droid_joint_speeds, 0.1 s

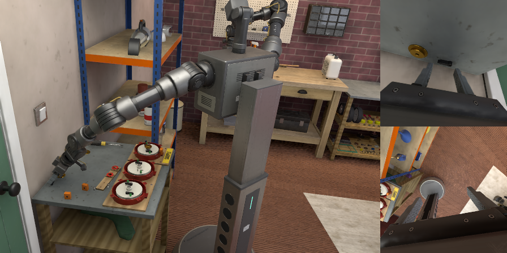R joints -29 137 39 127 -64 31 162, 411 -343 452, 0 0 -100, 0 -100 0, 110. L joints 20 71 -60 64 -17 -22 -59, 414 782 31, 38 46 -80, -77 64 0, 52. Torso joints 920. Base. Camera -910 1109 949, 67 -60 -44, -63 -77 7

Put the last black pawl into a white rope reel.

[0.00, 0.00, 0.00, 0.00, 0.00, 0.00, 0.00, 0.00, 0.01, -0.10, -0.02, -0.16, 0.05, 0.06, -0.06, 0.53, 0.000, 0.000, 0.000, 0.00]
